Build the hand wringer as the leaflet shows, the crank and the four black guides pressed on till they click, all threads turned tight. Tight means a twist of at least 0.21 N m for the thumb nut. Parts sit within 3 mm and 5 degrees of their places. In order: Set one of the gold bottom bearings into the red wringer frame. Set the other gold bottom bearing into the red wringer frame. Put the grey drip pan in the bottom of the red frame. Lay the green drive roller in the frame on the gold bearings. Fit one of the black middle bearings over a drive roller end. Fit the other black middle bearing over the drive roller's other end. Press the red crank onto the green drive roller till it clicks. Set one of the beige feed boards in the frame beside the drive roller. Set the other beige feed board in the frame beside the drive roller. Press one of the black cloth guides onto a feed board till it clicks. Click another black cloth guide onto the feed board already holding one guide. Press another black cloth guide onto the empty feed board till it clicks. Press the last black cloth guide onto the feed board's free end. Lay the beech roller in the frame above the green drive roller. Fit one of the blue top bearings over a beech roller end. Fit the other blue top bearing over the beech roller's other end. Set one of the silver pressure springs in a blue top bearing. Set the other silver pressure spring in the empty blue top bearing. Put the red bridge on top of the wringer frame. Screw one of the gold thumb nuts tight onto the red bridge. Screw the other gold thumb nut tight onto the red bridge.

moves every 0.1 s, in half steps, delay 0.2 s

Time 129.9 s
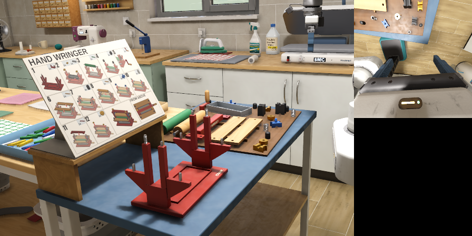C517 R629560641500600500533500594110e640469553

hold
B501500495
B505500481
R500500500 B509500460
B513500440
R503500501 B515499424
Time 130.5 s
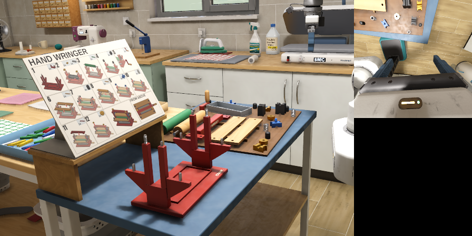C517 R630560641500600500534500594110e639469554

B516499414
B515499415
B512499425
B508499442
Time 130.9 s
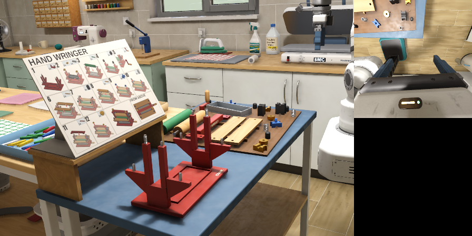C517 R641560647500600500547500588110e638469558

hold
R498500501
hold
R498500501
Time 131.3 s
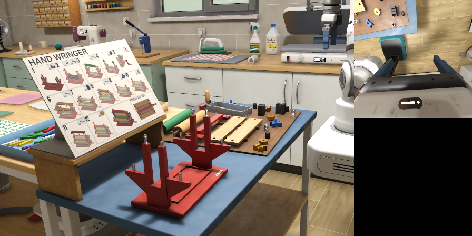C517 R651560648500600500556500583110e638469561

hold
hold
hold
hold
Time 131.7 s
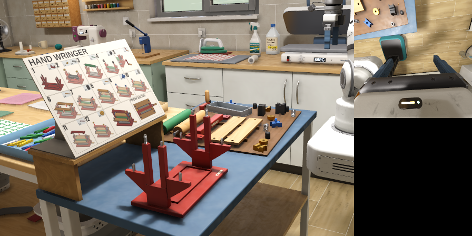C517 R652560648500600500557500582110e639469561

R499474498 B500500500
R490454492500500500460
R463458465498500501460
R433484438497500502460
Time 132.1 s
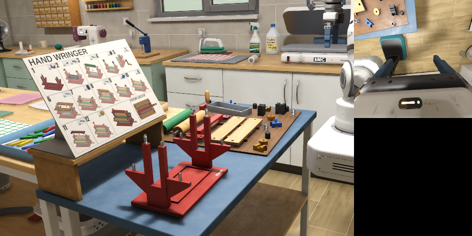C517 R652557648500600500557500582110e639469560

R412514421492500503460
R409538416489502505460
R409554416483504504460
R411556415481504503460
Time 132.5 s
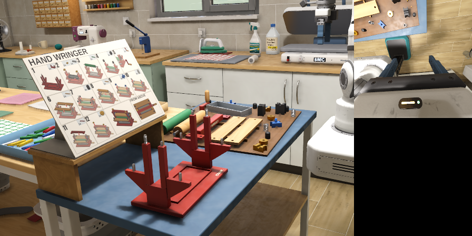C517 R638555635499600496557504582081e636467550

R411558415477504501465
R411556415473504499500
R413558414470504494500
R414556413469506489500
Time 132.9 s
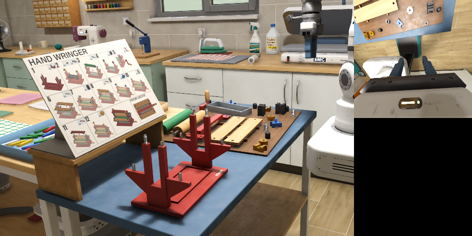C517 R620566617498598483560515579045e635467544

R414556413471506481500
R415554414472504475500
R416556416476504470500
R418554415481504467500
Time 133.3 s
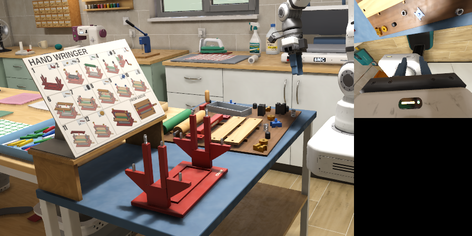C517 R603578600507593463565523573033e631468551

R419554417485502467500
R417554418490502466500
R417554421494502468500
R416556419497500471500
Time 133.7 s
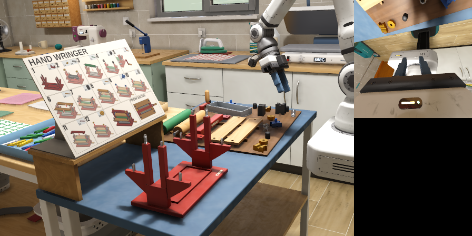C517 R587589582528583452571516569033e617471561

R417562421499500477500
R419568427500500481500
R429578439
R444584451499502496500
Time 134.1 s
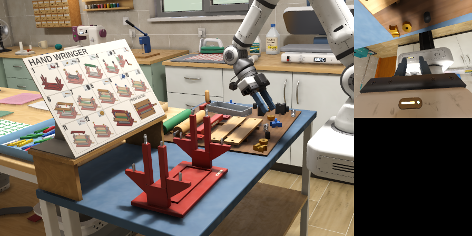C517 R570600566544576452572502569033e595479565

R466576470
R485560488
R497534499
R500512500
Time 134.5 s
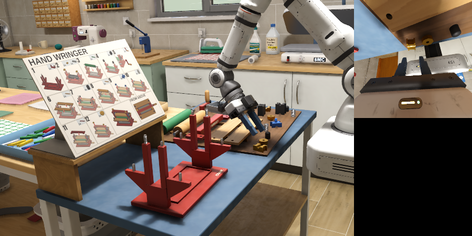C517 R560616557547574451573499569033e577490566

hold
hold
R500520500
R501538497
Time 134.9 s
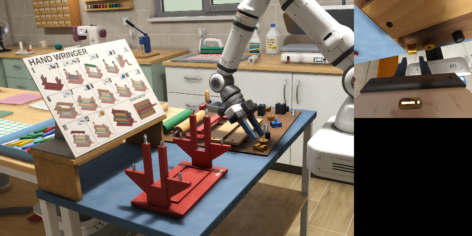C517 R560619557546574451573500568033e574493567

R501546497
R500536500
R500520500
R500508500
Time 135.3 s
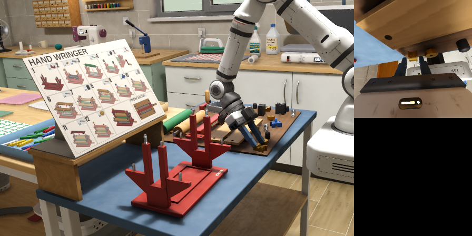C517 R561626557546574451573500568033e570497569

hold
R500500500501500502467
hold
R500498500500500500500
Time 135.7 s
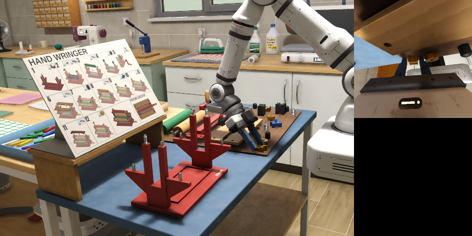C517 R560627557546574451573500568033e569499569

hold
hold
hold
R500474500
R496446498
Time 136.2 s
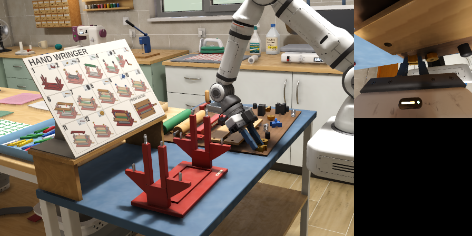C517 R560627557546574451573500568025e569498569

R483420489500498500500
R466410477500496500500
R446408468500494500500
R437412462498490501500
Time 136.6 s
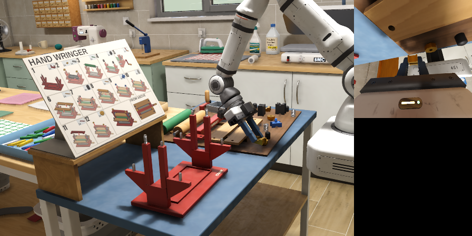C517 R559618556546574452573500569025e574492566

R429420461497488499500
R424424457497486499500
R423426455497484499500
R424426457500482500500
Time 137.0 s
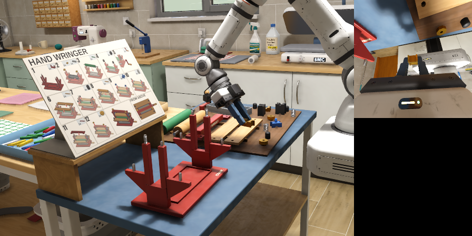C517 R547600549549575455568500573025e578487557

R424428457500482500500
R424430457500482500500
R421432456500484500500
R420440454500488500500
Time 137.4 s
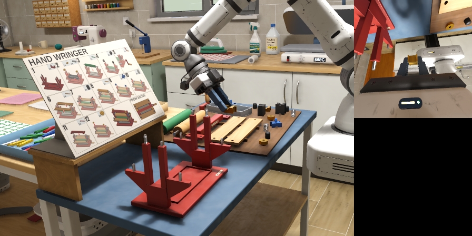C517 R531585540554575461558500581025e575488550

R423470455500492500500
R433506460
R457536475
R483546492
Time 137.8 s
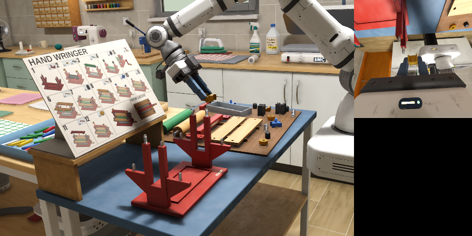C517 R514574530557575467550500586025e567494544

R500534500
hold
hold
hold
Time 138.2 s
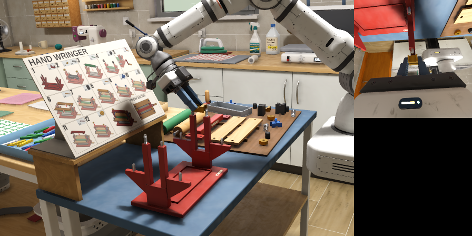C517 R509581527558574467550500586025e561500543

R500500500
R498504501499500498500
R498508501
R500510500
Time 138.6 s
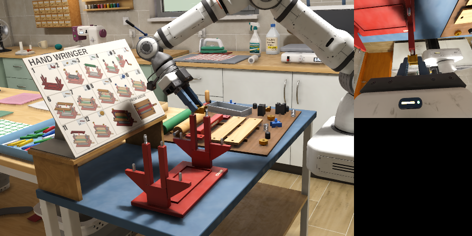C517 R509582527558575467550500586025e561500543

R500508500
R502508499
R500508500
R500508500
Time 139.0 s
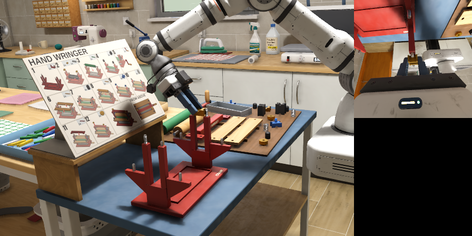C517 R509584527558574466550500586025e560501543

R500506500
hold
hold
hold
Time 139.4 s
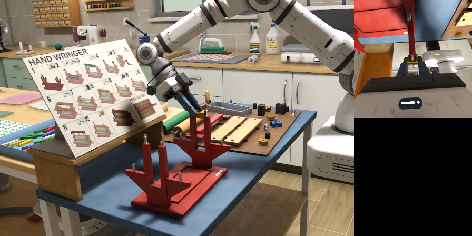C517 R509586527558574466550500586025e559502543

R500514500
R503532501
R503550501
R500556500
R500562500
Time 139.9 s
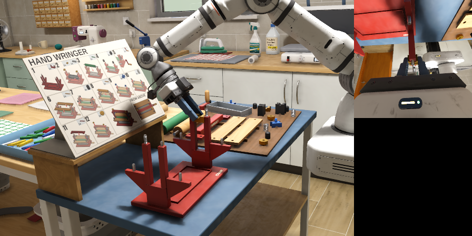C517 R509590527558574466550500586025e558503543

R500564500
R500564500
R500560500
R500548500
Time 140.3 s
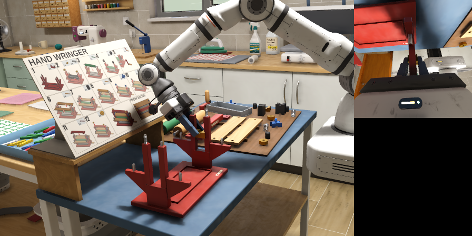C517 R509603527558574466550500586025e554508543

R500534500
R500518500
R500506500
hold
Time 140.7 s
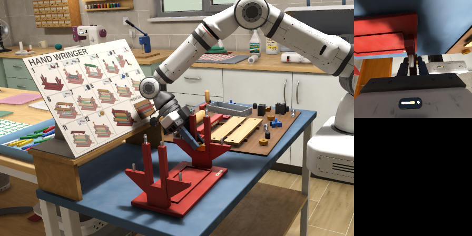C517 R509612527558574466550500586025e551513544

hold
R500500500500500500510
hold
hold
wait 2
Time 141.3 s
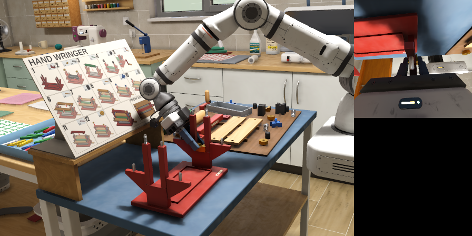C517 R509613528558574466550500586030e550514544

hold
R488476508
R475450516
R460428524
R459418532500500500503
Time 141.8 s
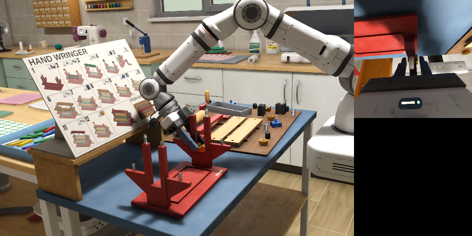C517 R508611528558574466550500586035e551514544

R473420554
R498430578
R532458601500500500500
R559486612501498502500
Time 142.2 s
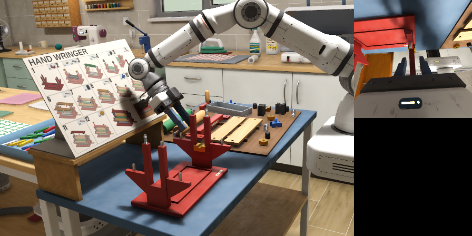C517 R500596535558574466550500586038e551513547

R576506615502498503500
R580514615503496505500
R583518616503496505500
R583518616503494505500
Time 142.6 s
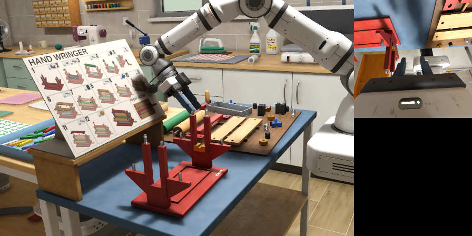C517 R510591557557575467550500587038e559505557

R583518616503494505500
R582516614505494504500
R582516614504492502500
R583516616504492502500
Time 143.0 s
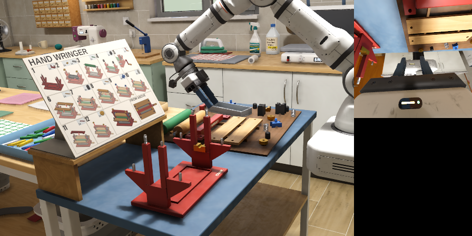C517 R527594580555578470547501588038e568499568

R583518616503492501500
R583516616503492498500
R583516613501492494500
R584516614499492496500
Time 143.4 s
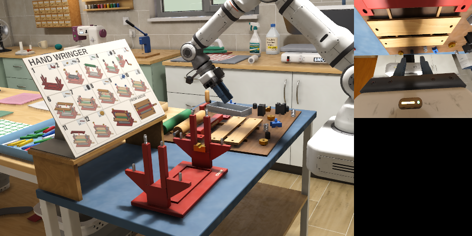C517 R543598604555579474543500590038e575497578

R584516614498492494500
R584516614498494494500
R583516613498494494500
R583516613498496494500
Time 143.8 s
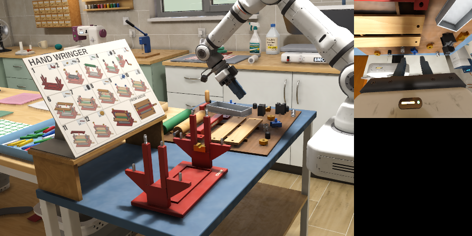C517 R560601627558578476538500592038e581499590

R583520613498496494500
R581528612
R573544600499498498500
R560558585
